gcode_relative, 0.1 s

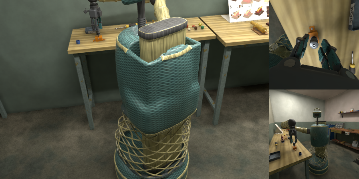R 671 -24 955, 0 0 -100, 54 -84 0, 42. Base. Camera -1001 741 1631, 69 -44 -57, -57 -82 -6

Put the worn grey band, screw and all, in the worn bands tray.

G91 G1 X0.0 Y-0.1 Z-1.5
